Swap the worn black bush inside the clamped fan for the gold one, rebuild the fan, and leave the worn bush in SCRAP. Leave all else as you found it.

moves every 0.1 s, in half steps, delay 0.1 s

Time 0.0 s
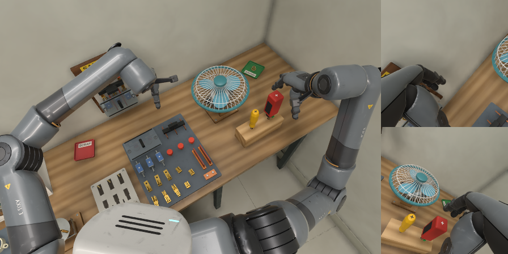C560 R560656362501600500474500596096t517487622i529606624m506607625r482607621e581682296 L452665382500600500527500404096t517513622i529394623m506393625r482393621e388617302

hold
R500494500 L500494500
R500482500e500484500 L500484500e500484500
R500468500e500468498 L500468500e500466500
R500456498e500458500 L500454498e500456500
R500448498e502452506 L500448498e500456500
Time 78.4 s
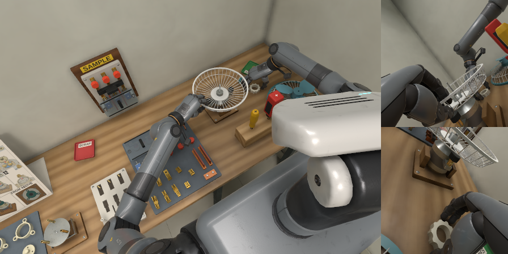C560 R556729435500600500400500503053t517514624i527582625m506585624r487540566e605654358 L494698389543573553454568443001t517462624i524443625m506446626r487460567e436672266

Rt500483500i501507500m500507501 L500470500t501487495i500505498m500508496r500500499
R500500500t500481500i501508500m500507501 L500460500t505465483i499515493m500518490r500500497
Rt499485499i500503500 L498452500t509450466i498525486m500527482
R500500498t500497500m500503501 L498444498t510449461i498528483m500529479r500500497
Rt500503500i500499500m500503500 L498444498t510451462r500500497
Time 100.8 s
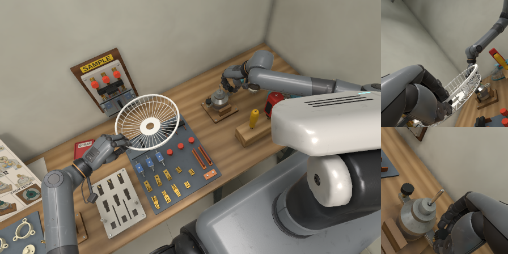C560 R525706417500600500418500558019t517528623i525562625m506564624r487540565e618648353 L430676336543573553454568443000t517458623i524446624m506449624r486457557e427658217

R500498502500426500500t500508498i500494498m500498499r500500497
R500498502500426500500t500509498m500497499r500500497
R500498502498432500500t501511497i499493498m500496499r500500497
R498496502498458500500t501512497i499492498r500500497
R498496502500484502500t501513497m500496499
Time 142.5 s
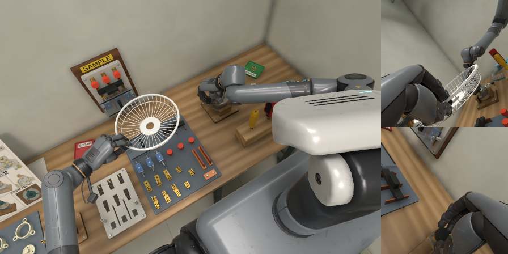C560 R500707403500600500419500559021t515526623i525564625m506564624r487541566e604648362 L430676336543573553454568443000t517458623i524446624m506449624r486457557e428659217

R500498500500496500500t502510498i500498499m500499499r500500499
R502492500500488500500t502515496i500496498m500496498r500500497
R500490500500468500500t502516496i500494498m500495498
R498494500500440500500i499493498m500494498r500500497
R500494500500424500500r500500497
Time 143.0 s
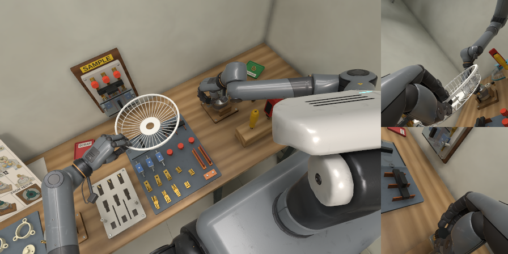C560 R500707403501600500410501543017t517530623i525563624m506563624r487541564e605645363 L430676336543573553454568443000t517458623i524446624m506449624r486457557e428659217

R500494502500420500500t501515496
R498494502500422500500t501514496r500500497
R498494500498446500500
Rr500501497
R498494500500496500500
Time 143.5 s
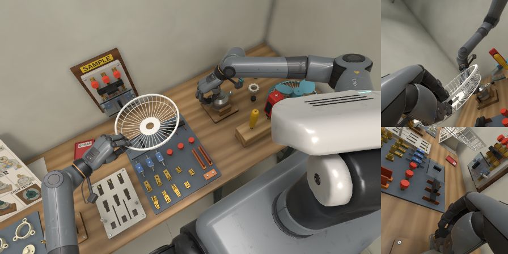C560 R500706403500600500401500484016t517530623i525563624m506562624r487541560e599637369 L429676336543573553454568443000t517458623i524446624m506449624r486457557e428659217

hold
Rt500512496i500494498m500496498r500501499
R498498500t500505499i500497499m500498499
R498502498t500499500i500501500m500501500r500500501
R500504498r500499501
R500504500500502500500t500499500i500502500m500502500
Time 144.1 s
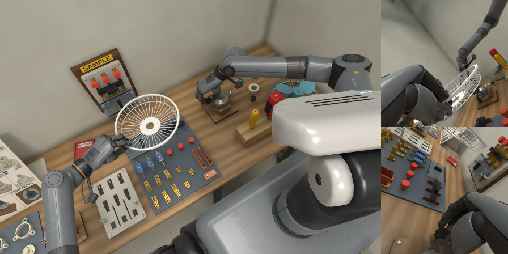C560 R500706403500600500401500484019t517528624i525564624m506563624r487542558e599637369 L430676336543573553454568443000t517458623i524446624m506449624r486457557e428659217

R500504500500526500500t500499500i500503500m500503500 Lm500527479
R502504500500558500500t500496500i500505500m500505500
R502500498500574500500i500503500
R500498496500578502500i500502500m500503500r500499502
R500498498500580502500r500499505
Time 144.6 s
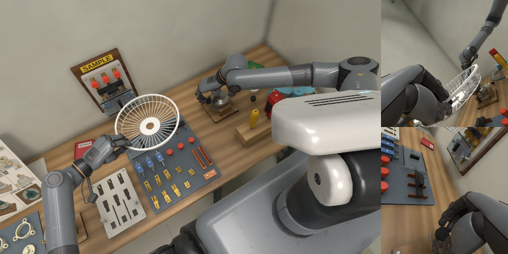C560 R500707403501600500404501526028t517524624i525569624m506568624r487541558e603638367 L430676336543573553454568443000t517458623i524446624m506449624r486457557e428659217

R498500500502578500500i500501501m500502501r500499506
R498500502502552500500r500500505
R500500502502520502500i500501500r500500503
Rr500500502
R502500498500500500500t499500500
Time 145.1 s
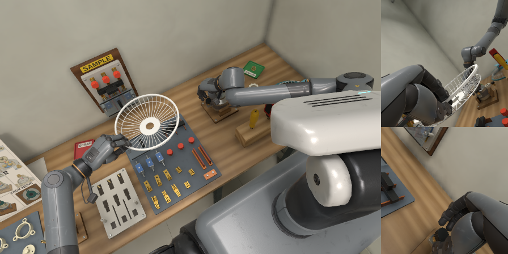C560 R500707403500600500426499567030t517524624i526570625m506570625r487540565e604648362 L429676336543573553454568443000t517458623i524446624m506449624r486457557e428659217

Rt499502500i500498500m500498500r500500501
R500502500t500505500i500495500m500495500
Rt500505500m500495500
Rt500505500i500495500m500495500
Rt500499500i500495500m500495500
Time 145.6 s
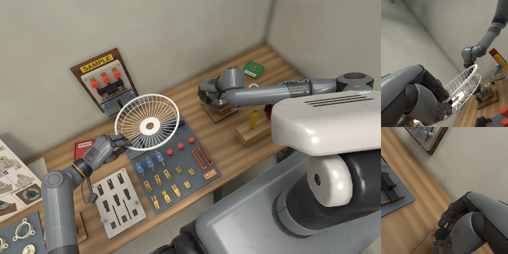C560 R500707403500600500426500567022t517527624i525566625m506565625r487540567e604648362 L429676336543573553454568443000t517458623i524446624m506449624r486457557e428659217

Rt500503499i500499500m500499499
Rt501508498i500498499m500498498r500500498
R500496500500494498500t501514496i500496498m500496497r500500497
R502490500500484500500t501514496
R500490500500464500500t501514496i500494498m500495498r500500497
R500492500500442500500r500500497
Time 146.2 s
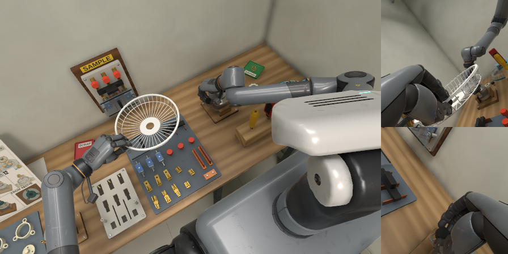C560 R500707403500600500422500562018t517529623i525564624m506563624r487540564e605646363 L429676336543573553454568443000t517458623i524446624m506449624r486457557e428659217

R500492500500430500500i499492498m500494498
R500492500500428500500r500500497
R500492500498428500500m500493498
R500492500498430500500
R498492500500452502500m500494498r500501498
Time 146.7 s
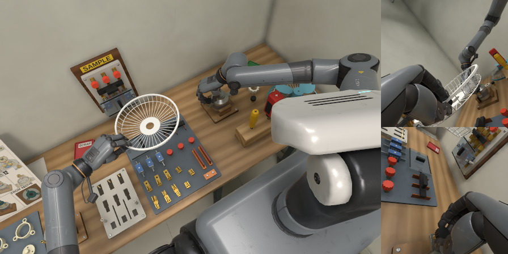C560 R500707403501600500400501505017t517530623i525564624m506562624r487540560e602635369 L429676336543573553454568443000t517458623i524446624m506449624r486457557e428659217

R500492498500480502500
R500492498
Rt500514496r500501499
Rt500512497i500493498m500495498r500501499
R500496498t500505499i500497499m500498499
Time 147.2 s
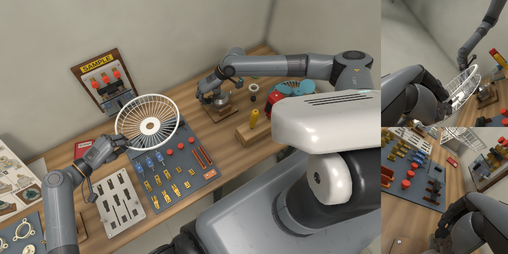C560 R500707403500600500401500483017t517529623i525564624m506562624r487541558e599635370 L429676336543573553454568443000t517458623i524446624m506449624r486457557e428659217

R500500498t501500500i500501500m500501500r500499501
R500502498t500499500r500499501
R500502498500502498500t500499500i500502500m500502500
R502504500500526498500t500498500i500503500m500503500
R502504500500556498500t500497500i500504500m500505500
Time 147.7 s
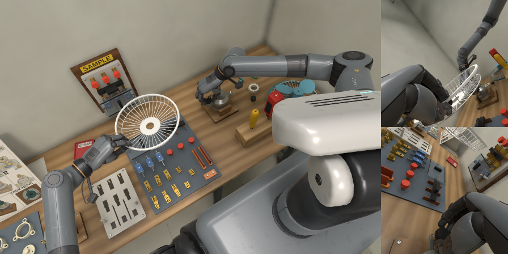C560 R500707403500600500401500484021t517527624i525565625m506563624r487541558e599635370 L430676336543573553454568443000t517458623i524446624m506449624r486457557e428659217

R502502498500570500500t500497499m500503500
R500498498500574502500t500498500i500502500m500504500r500499504
R500500498500576502500r500499506
R500500498502578502500i500501500r500499506
R500500500502560502500r500500505
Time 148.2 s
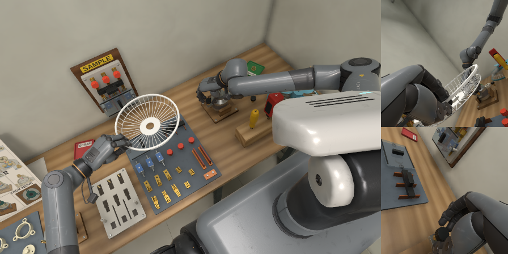C560 R500707403500600499411501545029t517524623i526569625m506569624r487540561e605639366 L430676335543573553454568443000t517458623i524446624m506449624r486457557e428659217

hold
R500500500500506498500
R500500500
R500500500500500500500
hold
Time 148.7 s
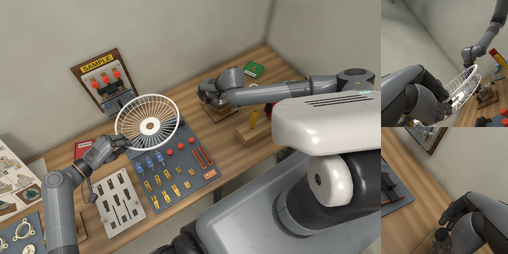C560 R500707403500600500426500567030t517524624i526570625m506570624r487540566e604645364 L430676336543573553454568443000t517458623i524446624m506449624r486457557e428659217

Rt500501500
R502502498t500505500i500495500m500496500
hold
R500502500t500505500i500495500m500496500
Rt500504500i500495500m500496500
Rt500499500m500496500
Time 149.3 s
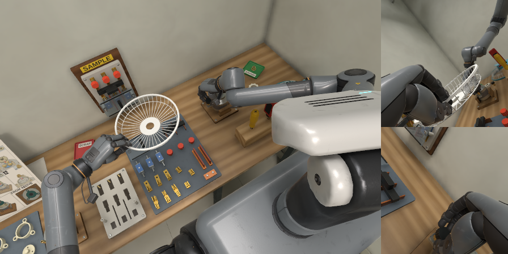C560 R500707403500600500426500567022t517528624i525565625m506566624r487540566e604645363 L430676336543573553454568443000t517458623i524446624m506449624r486457557e428659217

Rt500501500i500499500m500501500
R500496500500494500500t500508498i500497499m500499499r500500499
R502490500500488500500t501514496i500495498m500496498r500500497
R502490500500468500500t502517495i499493498m500494498
R500494500500444500500i499492497r500500497
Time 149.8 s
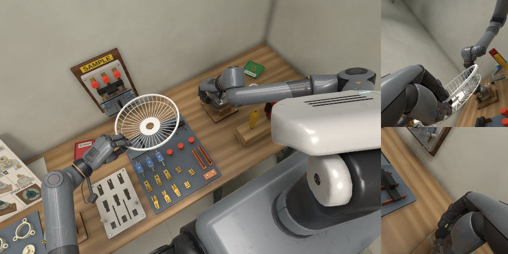C560 R500707403500600500423500564018t517530623i525564625m506564624r487540565e605644364 L429676336543573553454568443000t517458623i524446624m506449624r486457557e428659217

R500494500500432500500i499491497m500494498r500500497
R500494502500428500500t501514496
R500494502500428500500r500500497
R500494500500428500500
R500494500498446500500r500501497
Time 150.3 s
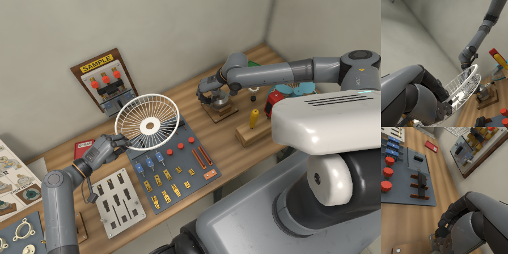C560 R500706403501600500400501508016t518531623i525564625m506563624r487540561e602632369 L429676336543573553454568443000t517458623i524446624m506449624r486457557e428659217

R500494500498474500500
hold
Rt500514496r500501499
Rr500501499
R500498498t500507498i500496499m500498499
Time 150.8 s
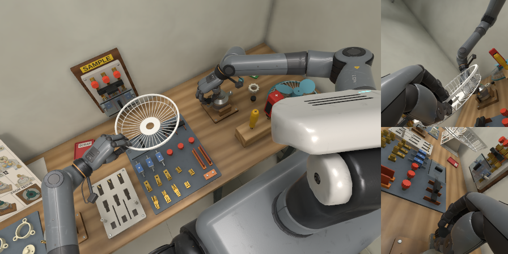C560 R500706403500600500401500483016t517530623i525564624m506563624r487542557e598632371 L429676336543573553454568443000t517458623i524446624m506449624r486457557e428659217

R500502498t501500500i500501500m500501500r500499501
R500504498t500499500r500499501
Rt500499500i500502500m500502500
R502504500500522500500t500498500i500502500m500502500
R502504500500554500500t500497500i500504500m500504500e533512483
R502500500500572500500t500495500i500504500m500504500r500499504e536532475
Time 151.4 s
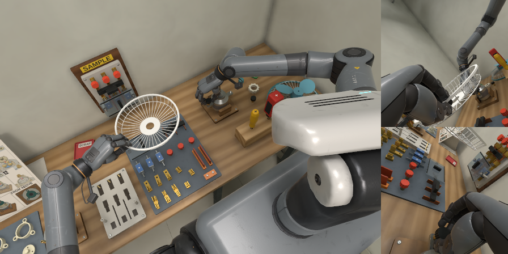C560 R500707403500600500401500490021t518528624i525566625m506565624r487541558e599632371 L429676336543573553454568443000t517458623i524446624m506449624r486457557e428659217

R500498498500578500500t499496500r500499506
R498498498502580502500m500502501r500499506
R498500498502580502500r500500505
R500500500502558500500
R500500500502526500500
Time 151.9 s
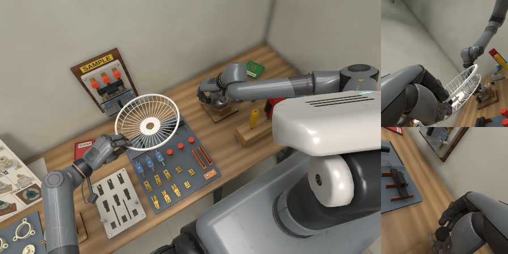C560 R500707403500600499418500558030t517523624i526570625m506569625r487540565e605644364 L430676336543573553454568443000t517458623i524446624m506449624r486457557e428659217

hold
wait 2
R500500500
Rt500504500i500497500m500496500
R500500500t500505500i500495500m500494500
R500502500t500505500m500494500
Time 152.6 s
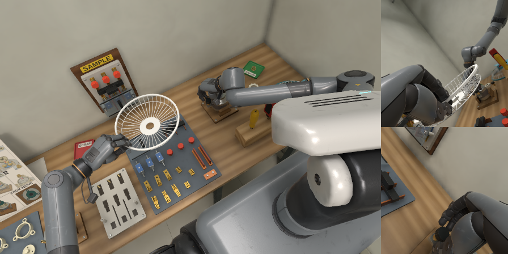C560 R500707403500600500426500567029t517524624i526569625m506569625r487540566e604646363 L429676336543573553454568443000t517458623i524446624m506449624r486457557e428659217

Rt500504500i500495500m500495500
R498500500t500500499i500499500m500499500
Rt500504499i500498500m500498499
R500498500500498500500t501511497i500496498m500496497r500500497
R502492500500492500500t502516496i500493498m500493497
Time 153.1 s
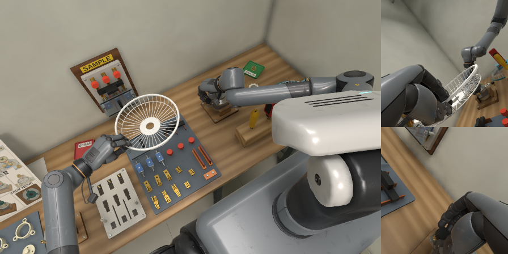C560 R500707403500600500425500566018t517528623i525564625m506562624r487540566e604646363 L429676336543573553454568443000t517458623i524446624m506449624r486457557e428659217

R502488500500480500500r500500497
R500490500500456500500t501514496i499492498m500493498r500500497
R500492500500436500500m500492497r500500497
R502492500500428500500t500514496r500500497
R502492500498428500500r500500497
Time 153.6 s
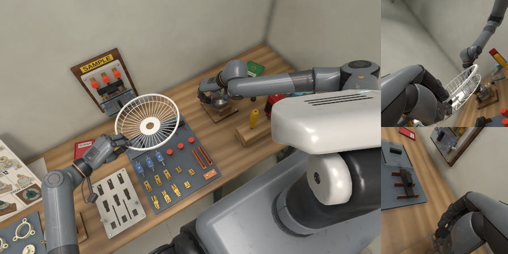C560 R500707403501600500406501534016t517530623i525564625m506562624r487540561e605640366 L429676336543573553454568443000t517458623i524446624m506449624r486457557e428659217

R502492500498428500500
R500492500500434500500
R500492498500462502500r500501498
hold
R500492498500498500500
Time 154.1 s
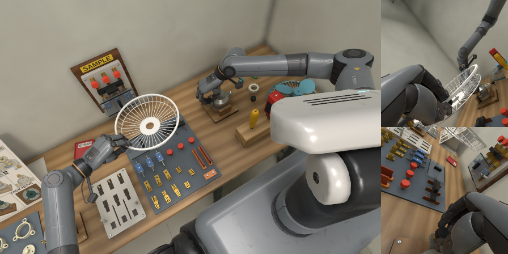C560 R500707403500600500401500484016t517530623i525564625m506562624r487541558e599633370 L429676336543573553454568443000t517458623i524446624m506449624r486457557e428659217

Rm500493497r500502499
hold
Rt500510497i500494498m500495498r500501500
R500498498t500503499i500498499m500499499r500499500
R500502498t500499500i500501500m500501500
Rt500499500i500502500m500502500r500499500
R502502500500506498500t500499500i500502500m500502500
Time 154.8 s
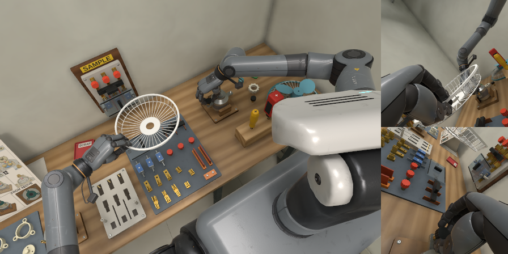C560 R500707403500600501401500483019t517528623i525564625m506563625r487542556e599634370 L430676336543573553454568443000t517458623i524446624m506449624r486457557e428659217

R502502500500534498500t500498500i500503500m500503500
R502502500500562500500t500495500i500505500m500506500r500499502e533510483
R502502498500574500500r500499505e534536473
R500500496500578502500t500498500m500504500r500499505
R498498498500578502500r500499506
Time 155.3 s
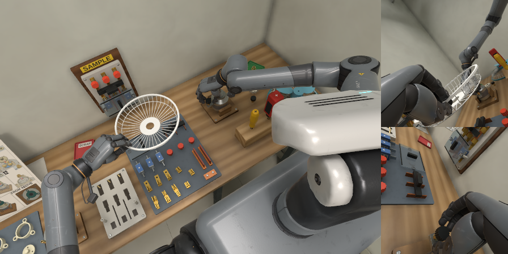C560 R500707403501600500404501529030t517523624i526570625m506569625r487541560e604637367 L430676336543573553454568443000t517458623i524446624m506449624r486457557e428659217

R498500500502574500500r500500505
R500500500502548500500r500500504
hold
hold
Rr500500501
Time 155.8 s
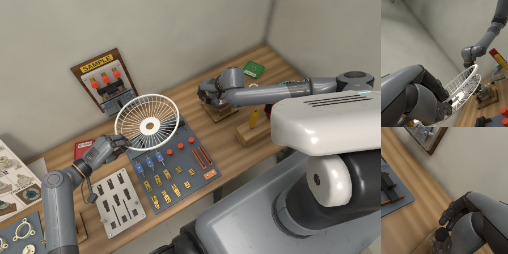C560 R500707403500600500426500567030t517523623i526570625m506570625r487540566e604647363 L429676336543573553454568443000t517458623i524446624m506449624r486457557e428659217

hold
hold
R500502500t500505500i500496500m500495500
R500502500
Ri500495500m500495500
R498500500t500504500i500495500m500495500
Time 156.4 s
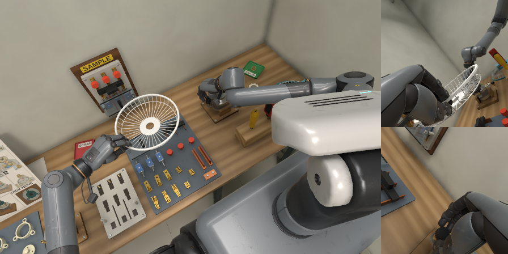C560 R500707403500600500425500567023t517527624i525567625m506566625r487540567e604647363 L429676336543573553454568443000t517458623i524446624m506449624r486457557e428659217

Rt500499500i500495500m500496500
Rt500503499i500499499m500499499
R500494500500492500500t501509498i500498499m500498499r500500498
R502490500500480500500t502516496i500496499m500496498r500500497
R502490500500458500500t502516496i500494499m500494498
R502494500500438500500t501515496i499492498m500493497r500500497
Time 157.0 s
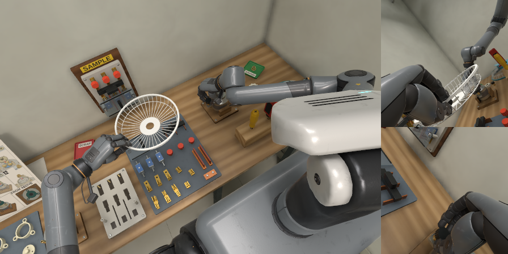C560 R500707403501600500421500561018t517529623i525564624m506563624r487540565e605645363 L429676336543573553454568443000t517458623i524446624m506449624r486457557e428659217

R500496500500430500500i499491497m500492497r500500497
R500496500498428500500t500514496r500500497
R500496500498428500500r500500497
R500494500500434500500r500500497
R500494500500458500500
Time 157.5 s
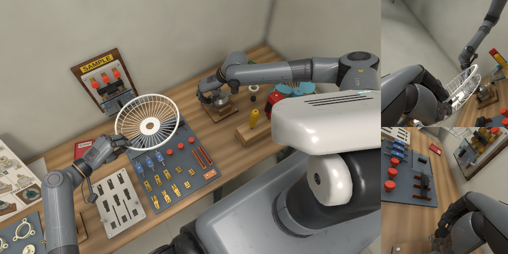C560 R500706403500600500400500502016t517530623i525564624m506562624r487540561e601634369 L429676336543573553454568443000t517458623i524446624m506449624r486457557e428659217

R500494500500484500500r500501498
hold
R500494498500500500500
R500496498t500511497i500494499m500495498r500501499
R500500498t500504499i500498499m500498499r500500499
R500504498t500499500i500501500m500501500r500499501
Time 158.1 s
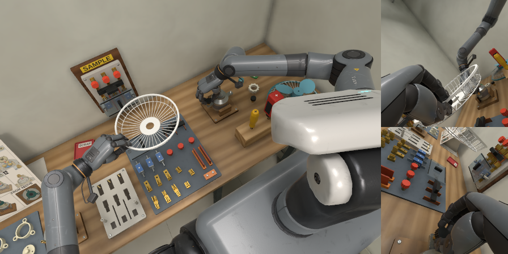C560 R500706403500600500401500483017t517530624i525564625m506562624r487542557e599634370 L429676336543573553454568443000t517458623i524446624m506449624r486457557e428659217

Rt500499500r500499501
R502504500500506500500t500499500i500502500m500502500
R502504502500532498500t500498500i500503500m500503500
R502504500500560498500t500496500i501505500m500507500r500500501
R502500498500572502500i500505500r500500505
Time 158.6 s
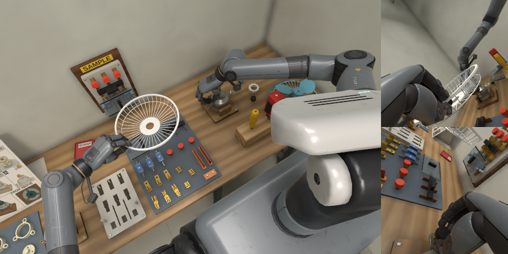C560 R500707403501600500400501500023t517527624i525567624m506565624r487541558e600634370 L429676336543573553454568443000t517458623i524446624m506449624r486457557e428659217

R500498496500574502500i500502500r500499506
R498498498502576502500m500501500r500500506
R498500500502576502500r500500504
R500500500500552502500
R500500500500522500500
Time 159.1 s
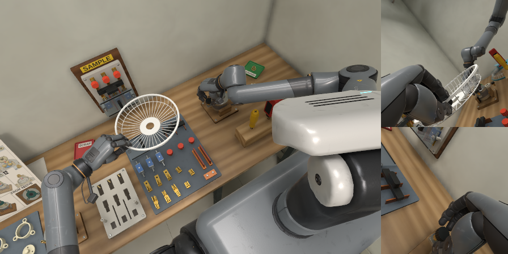C560 R500707403500600500423500563030t517524624i526570624m506570624r487540566e605643365 L429676336543573553454568443000t517458623i524446624m506449624r486457557e428659217

Rr500500501
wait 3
Rt500505500i500496500m500496500
R500502500m500495500
Rt500505500i500496500m500495500
R498500500t500504500i500496500m500495500
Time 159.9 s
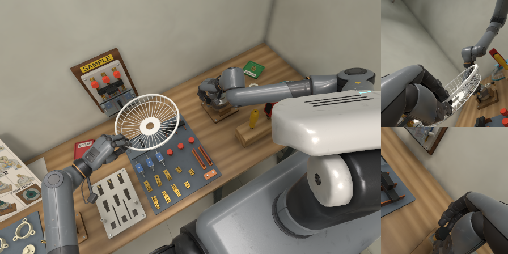C560 R500707403500600500426500567024t517527624i525567624m506567625r487540567e604645364 L429676336543573553454568443000t517458623i524446624m506449624r486457557e428659217

Rt500499500i500496500m500495500
R500498500500498500500t500502499i500501500m500500499
R502494500500492500500t501508498i500499499m500499499r500500499
R502490500500482500500t501514496i500496498m500497498r500500497
R502492500500458500500t501516495i499493498m500494498
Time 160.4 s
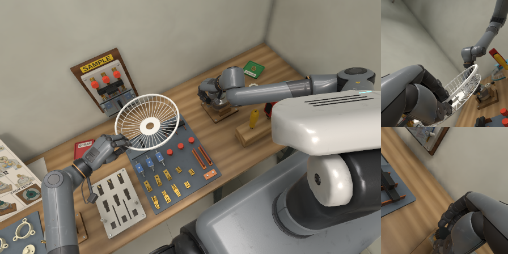C560 R500707403500600500423500563019t517529623i525564624m506563624r487540566e605643364 L429676336543573553454568443000t517458623i524446624m506449624r486457557e428659217

R500496500500438500500t501515496r500500497
R502498500500430500500m500493497r500500497
R502500502500428500500r500500497
R502500502500428500500t501513496r500500497
R500498500498432500500r500500497
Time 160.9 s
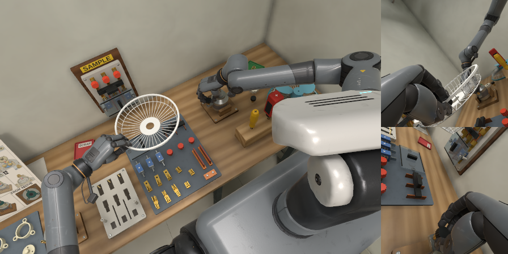C560 R500706403500600501400500509016t517531623i525564624m506563624r487540561e601632370 L429676336543573553454568443000t517458623i524446624m506449624r486457557e428659217

R498496500498458500500
R500498500498486500500r500501498
hold
hold
Rr500501499
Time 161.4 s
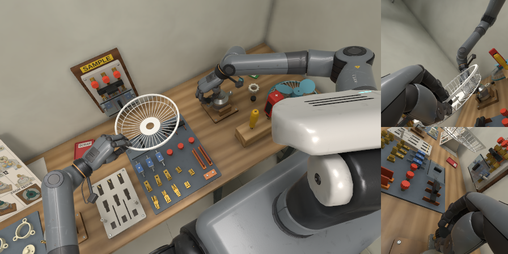C560 R500706403500600500401500483016t517531623i525564624m506563624r487541558e598632371 L430676336543573553454568443000t517458623i524446624m506449624r486457557e428659217

hold
hold
hold
hold
R500484500500502500500
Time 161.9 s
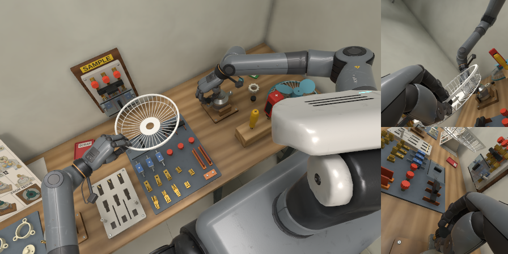C560 R500706403500600500401500483016t516531623i525564624m506563624r487542557e598632371 L429676336543573553454568443000t517458623i524446624m506449624r486457557e428659217

R500470500500506500500
R502472496502510500500
R501484488500512500500
R501494482500514500500
R498500476500518500500t502512496r500501499
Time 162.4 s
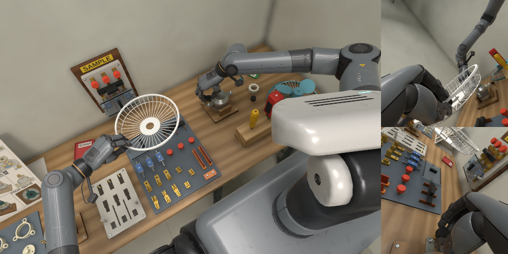C560 R500701402500600500401500490016t516531623i525564624m506563624r487542557e601629371 L429676336543573553454568443000t517458623i524446624m506449624r486457557e428659217

R500508472500524500500
R502512468500530500500
R499514466500532500500
R499516466500534500500
R498516468500534502500
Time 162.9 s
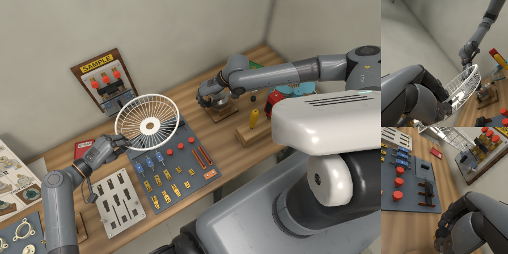C560 R500703394501600500401501514016t517531623i525564624m506563624r486543556e606630368 L429676336543573553454568443000t517458623i524446624m506449624r486457557e428659217

R498516472500534502500
R500516472500534500500
R498516472500534500500
R498518474502534500500
R498516472502534500500
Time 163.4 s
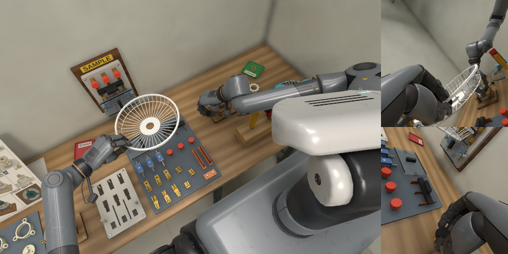C560 R500708386500600499411501545016t517531623i525564624m506563624r486543556e609641363 L430676336543573553454568443000t517458623i524446624m506449624r486457557e428659217

R500518472500534500500
R500520472500534500500
R498522472500532500500
R498524472500532500500
R500526476500530500500
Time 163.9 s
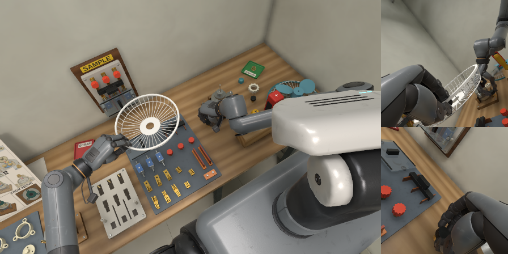C560 R499713378500600500430500571016t517531623i525564624m506563624r486543556e606654357 L430676336543573553454568443000t517458623i524446624m506449624r486457557e428659217

R500528480500526500500e483532483
R499528486502520500500e485524489
R499526492502514500500
R500530498500508500500
R500528500
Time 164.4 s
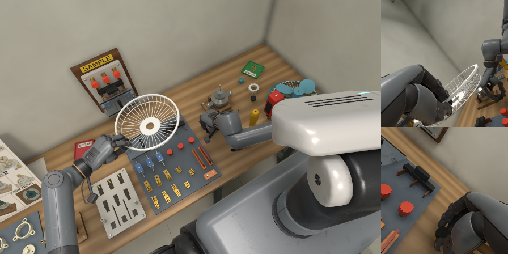C560 R499721374500600500448500585016t517531623i525564624m506563624r486543556e602663353 L429676336543573553454568443000t517458623i524446624m506449624r486457557e428659217

R500516500
hold
hold
Rt501510498m500494498
R500502500t501508499i500495499m500495498
R500506500t501506499i500496499m500496498
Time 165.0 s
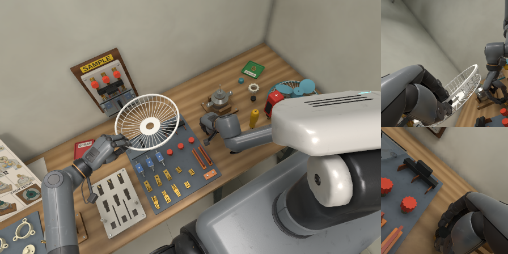C560 R499724374500600500448500586016t517530623i525564624m506563624r486543556e602664352 L429676336543573553454568443000t517458623i524446624m506449624r486457557e428659217

R502506500t501506499m500497499
R502506500t501506499i500497499
R500506500t501505498i500498499
R500500500t501505499m500498499r500500501
Rr500499501
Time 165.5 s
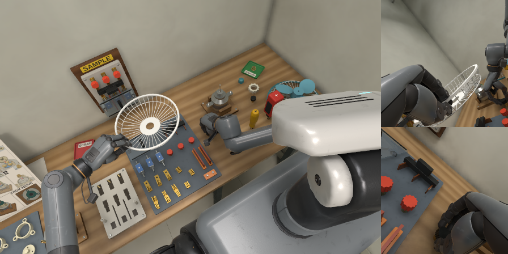C560 R499726374500600500448500586017t517529624i525564624m506563624r486543556e602664351 L430676335543573553454568443000t517458623i524446624m506449624r486457557e428659217

R500500500i500498500
Rt500505499r500499501
hold
hold
Rt500504499
